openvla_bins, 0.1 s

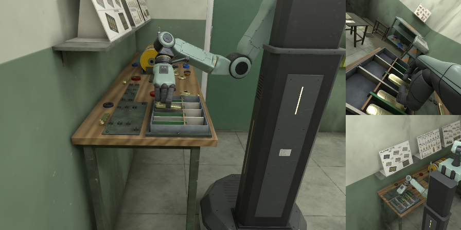R -20 -32 903, -2 93 36, 1 36 -93, 7, tips 22 36 130, 24 71 132, 8 54 76, -14 52 68. Base. Camera 407, 2 -90 -43

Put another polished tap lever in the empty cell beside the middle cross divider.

128 130 129 128 128 128 0 128 128 128 128 128 128 128 128 128 128 128 128 128 128 128
